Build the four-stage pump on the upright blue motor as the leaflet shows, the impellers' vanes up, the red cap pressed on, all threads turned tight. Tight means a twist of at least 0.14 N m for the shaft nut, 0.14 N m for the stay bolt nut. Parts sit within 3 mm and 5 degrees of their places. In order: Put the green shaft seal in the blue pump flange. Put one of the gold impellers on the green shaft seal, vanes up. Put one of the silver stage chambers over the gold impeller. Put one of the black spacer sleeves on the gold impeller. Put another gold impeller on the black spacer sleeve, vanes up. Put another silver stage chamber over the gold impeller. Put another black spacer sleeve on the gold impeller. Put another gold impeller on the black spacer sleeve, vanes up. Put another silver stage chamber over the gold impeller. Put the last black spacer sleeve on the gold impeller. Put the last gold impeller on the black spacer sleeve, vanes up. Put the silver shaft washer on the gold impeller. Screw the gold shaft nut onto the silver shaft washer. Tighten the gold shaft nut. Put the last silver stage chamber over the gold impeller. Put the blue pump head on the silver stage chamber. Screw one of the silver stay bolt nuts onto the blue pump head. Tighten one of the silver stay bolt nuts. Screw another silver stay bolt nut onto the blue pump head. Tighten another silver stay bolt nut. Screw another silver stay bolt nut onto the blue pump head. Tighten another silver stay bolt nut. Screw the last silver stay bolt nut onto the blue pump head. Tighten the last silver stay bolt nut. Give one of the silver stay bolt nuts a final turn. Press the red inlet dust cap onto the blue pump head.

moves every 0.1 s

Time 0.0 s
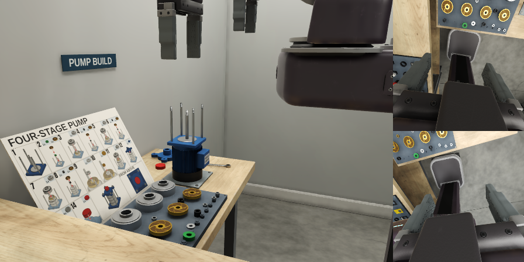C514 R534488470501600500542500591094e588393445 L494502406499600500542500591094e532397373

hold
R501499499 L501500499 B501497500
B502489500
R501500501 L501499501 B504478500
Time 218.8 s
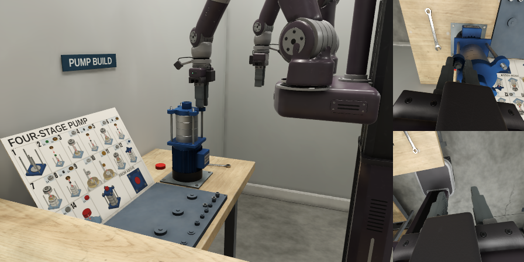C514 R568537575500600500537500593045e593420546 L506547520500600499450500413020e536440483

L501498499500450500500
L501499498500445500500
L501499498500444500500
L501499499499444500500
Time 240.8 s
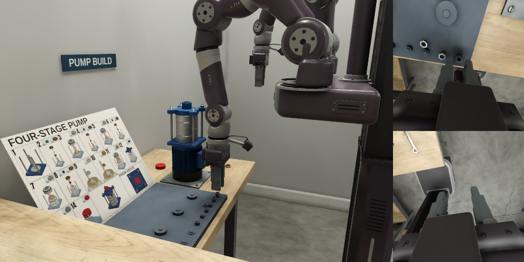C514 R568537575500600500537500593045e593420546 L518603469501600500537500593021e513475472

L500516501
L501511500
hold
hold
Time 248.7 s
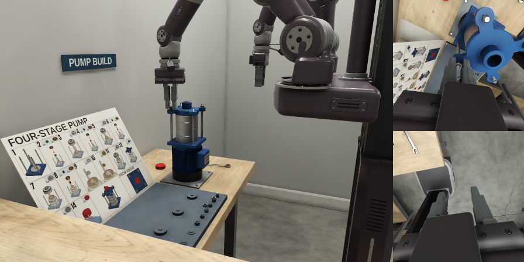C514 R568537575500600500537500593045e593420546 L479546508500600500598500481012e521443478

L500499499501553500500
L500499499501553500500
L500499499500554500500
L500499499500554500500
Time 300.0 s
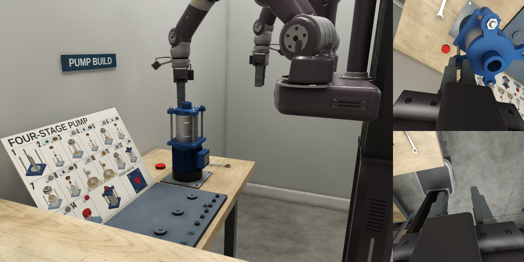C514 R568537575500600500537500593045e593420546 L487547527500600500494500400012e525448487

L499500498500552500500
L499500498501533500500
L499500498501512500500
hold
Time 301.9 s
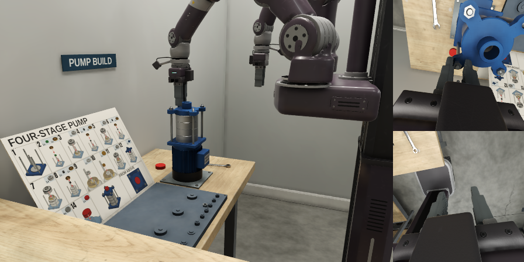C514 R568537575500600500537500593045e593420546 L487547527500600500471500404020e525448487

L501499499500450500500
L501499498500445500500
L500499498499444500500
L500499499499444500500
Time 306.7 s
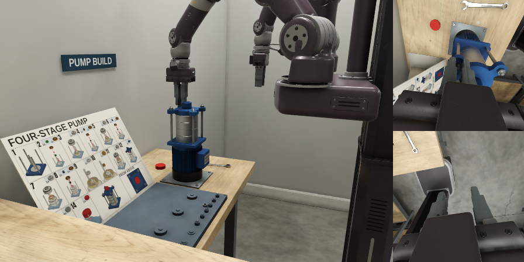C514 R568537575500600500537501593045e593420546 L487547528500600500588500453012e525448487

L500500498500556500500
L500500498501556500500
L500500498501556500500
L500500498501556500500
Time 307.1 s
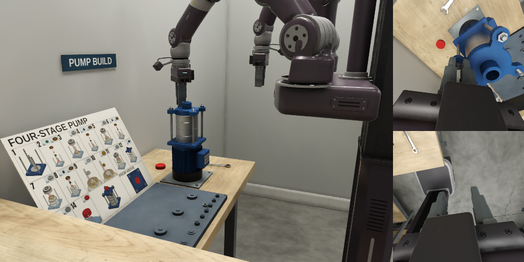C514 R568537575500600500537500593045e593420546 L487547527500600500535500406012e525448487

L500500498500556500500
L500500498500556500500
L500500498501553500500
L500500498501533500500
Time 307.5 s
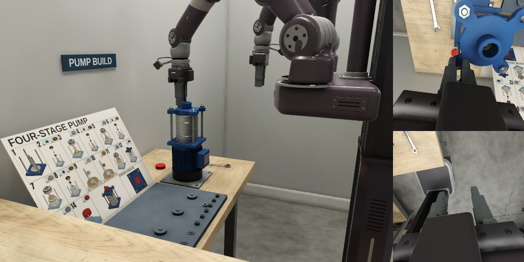C514 R568537575500600500537500593045e593420546 L487547527500600500450500414012e525448487

L500499498500512500500
hold
hold
L500499498500499500510
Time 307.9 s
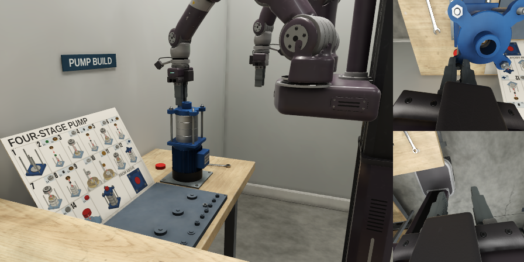C514 R568537575500600500537500593045e593420546 L487547527500600500446500416012e525448487

L500499498500496500508
L500499499500487500500
L500499499500476500500
L501500499500461500500
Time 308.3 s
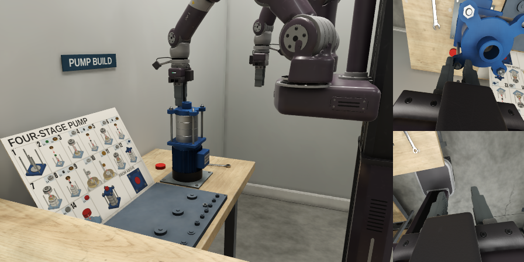C514 R568537575500600500537500593045e593420546 L487547527500600500470500405020e525448487

L501499499500450500500
L501499499499445501500
L500499499499444501500
L500499499500444500500
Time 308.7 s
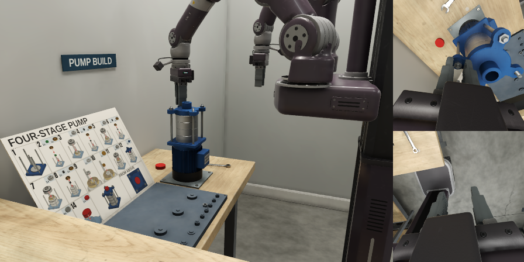C514 R568537575500600500537500593045e593420546 L487547527500600500539500408020e525448487

L500499499500444500500
L501500499500444500500
L501500499499444500500
L501499499499444500500
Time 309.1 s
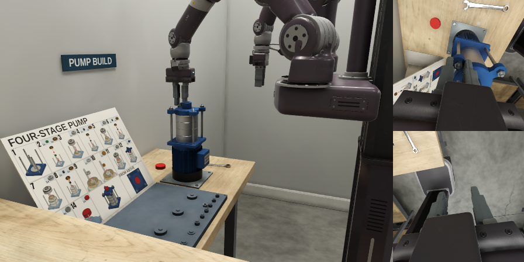C514 R568537575500600500537500593045e593420546 L487547527500600500597500477020e525448487

L501499499500444500500
L501499499500444500500
L500499498500444500500
L500499498500444500500
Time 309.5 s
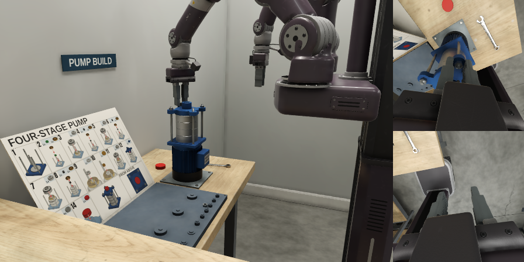C514 R568537575500600500537500593045e593420546 L487547527500600500582500557020e525448487

L501499499500444500500
L501499499499444500500
L501499499499444500500
L500499499500444500500
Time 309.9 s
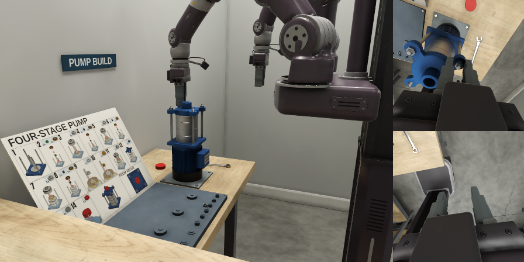C514 R568537575500600500537500593045e593420546 L487547527500600499513501599020e525448488

L500499499500444500500
L501499499500444500500
L501499499500444500500
L501499499499444501500
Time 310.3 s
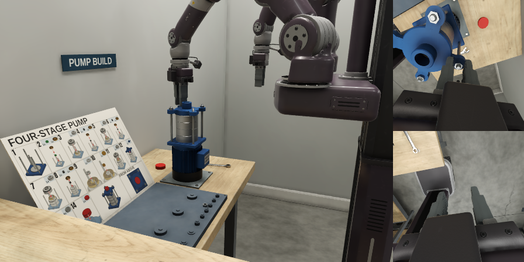C514 R568537575500600500537500593045e593420546 L487547527500600500435500576020e525448487

L500499499499444500500
L500499499500444500500
L500499499500448501500
L501499499500467501500
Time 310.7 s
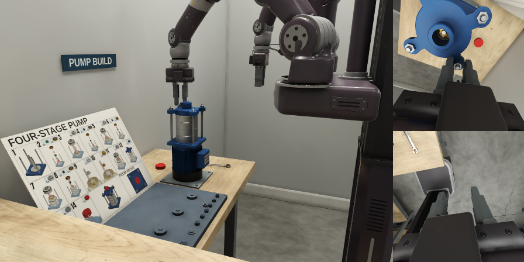C514 R568537575500600500537500593045e593420546 L487547527500600500400500509020e525448487

L501499499500488500500
hold
hold
L501499499500502500480
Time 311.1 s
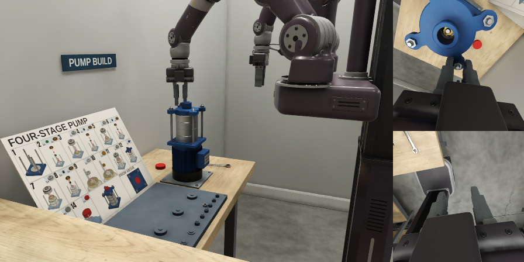C514 R568537575500600500537500593045e593420546 L487547527500600500400500504020e525449487

L501499499500504500500
L500499499500513500500
L500499499501523500500
L500499499501536500500
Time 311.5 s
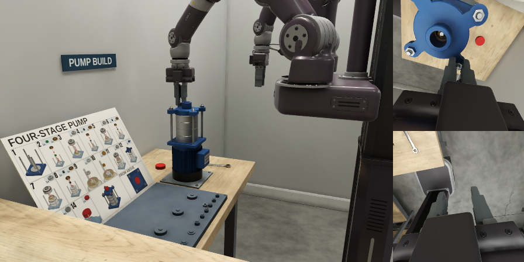C514 R568537575500600500537500593045e593420546 L487547527500600500403500523012e525449487

L500499499500545500500
L500499499500549500500
L501499499501550500500
L501499498501551500500
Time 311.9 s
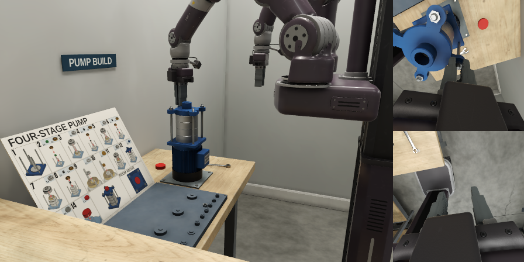C514 R568537575500600500537500593045e593420546 L487547527500600500449500586012e525449488

L501499498501550500500
L501499498501550500500
L501499498500550500500
L501499498500550500500
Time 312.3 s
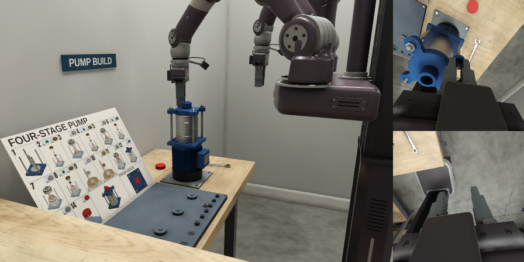C514 R568537575500600500537500593045e593420546 L487547527500600500512500599012e525448487

L501499498500551500500
L501499498500551499500
L501499498500550499500
L501499498501550500500
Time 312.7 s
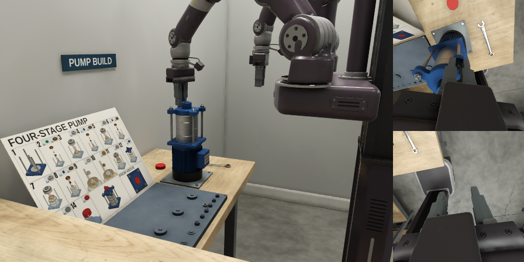C514 R568537575500600500537500593045e593420546 L487547528500600500582500557012e525449488

L501499498501550500500
L500499497500550500500
L500499497500550499500
L500499497500550499500
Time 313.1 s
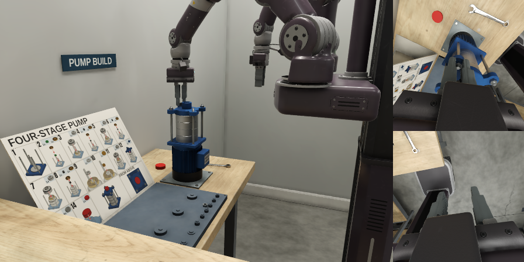C514 R568537575500600500537501593045e593420546 L487547528500600500600500495012e525448487

L500499497500547500500
L500499497500530500500
hold
hold
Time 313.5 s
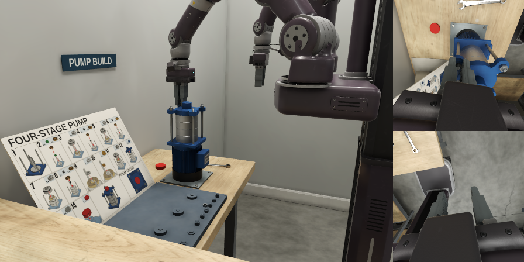C514 R568537575500600500537501593045e593420546 L487547528500600500588500452012e525448487

L500499498500501500500
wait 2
L500499497500509500500
L500499497500517500500
L500499497500514500500
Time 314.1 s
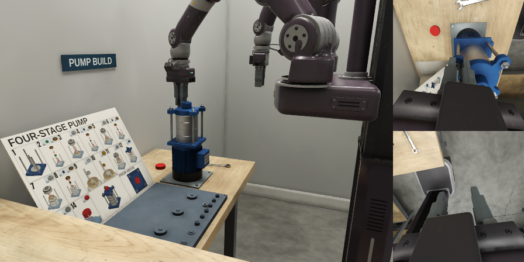C514 R568537575500600500537501593045e593420546 L487547528500600501581500442012e525448487

hold
hold
L500499498500500500500
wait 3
L500499498500500500514
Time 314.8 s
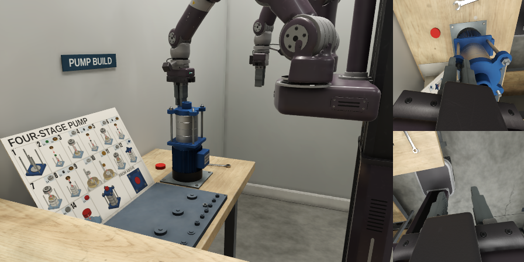C514 R568537575500600500537500593045e593420546 L487547528500600501579500438012e525448487

hold
hold
L501499499
hold
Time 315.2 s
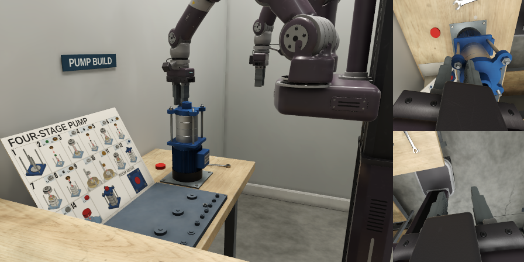C514 R568537575500600500537500593045e593420546 L487547527500600501579500438026e525448487

L501493499
L500484498499500500500
L501475493499499500500
L503471486500496500500
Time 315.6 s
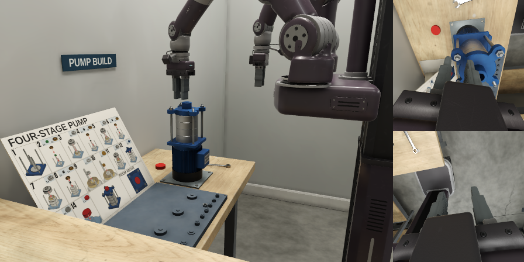C514 R568537575500600500537500593045e593420546 L487540526500600500579500439026e527445485

L508479471500488500500
L512491456500480500500
L513499447500475500500
L514501445499474500500
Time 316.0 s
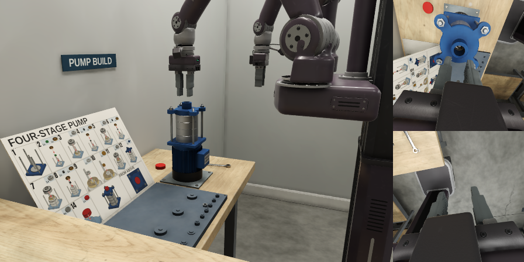C514 R568537575500600499537501593045e593420546 L491536510500600501592501461026e532435475

L514503446499473500500
L514506447499473499500
L513516451499474499500
L511528456499474500500
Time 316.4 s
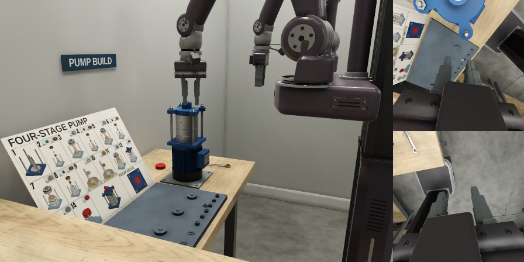C514 R568537575500600500537501593045e593420546 L497540489500600501600500498026e535430464

L510538463499473500500
L509544468499473500500
L508546471499474500500
L507546472499474500500
